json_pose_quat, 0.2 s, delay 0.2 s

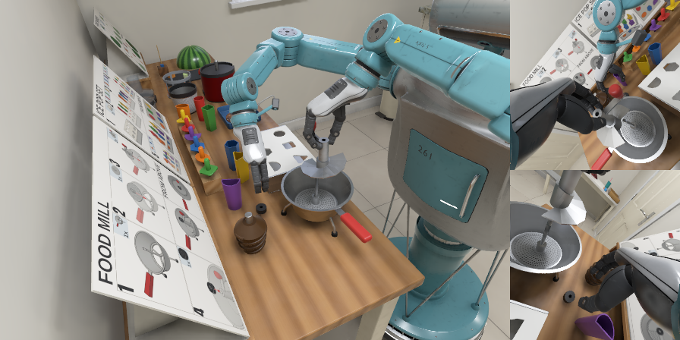R 556 -203 899, -1 0 -100, 33 94 0, 52, tips 15 13 124, 24 80 125, 6 80 125. L 437 -108 1024, -1 1 -100, -97 25 1, 13, tips 15 -33 124, 24 -60 125, 6 -61 126. Base. Camera 798 333 1404, -31 -71 -63, -89 46 -8
{"right": {"position": [0.556, -0.203, 0.899], "rotation": [0.004, -0.170, -0.985, -0.002], "gripper": 0.052, "thumb": [0.015, 0.013, 0.124], "index": [0.024, 0.080, 0.125], "middle": [0.006, 0.080, 0.125]}, "left": {"position": [0.437, -0.108, 1.024], "rotation": [0.003, 0.613, -0.790, -0.006], "gripper": 0.013, "thumb": [0.015, -0.033, 0.124], "index": [0.024, -0.060, 0.125], "middle": [0.006, -0.061, 0.126]}, "base": [0.000, 0.000, 0.000]}

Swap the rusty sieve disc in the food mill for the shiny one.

{"right": {"position": [0.557, -0.204, 0.835], "rotation": [0.000, -0.170, -0.985, 0.000], "thumb": [0.016, 0.013, 0.124]}, "left": {"position": [0.438, -0.123, 1.017], "rotation": [0.002, 0.611, -0.791, 0.001], "gripper": 0.000, "thumb": [0.018, -0.053, 0.117], "index": [0.021, -0.050, 0.122], "middle": [0.006, -0.050, 0.121]}}
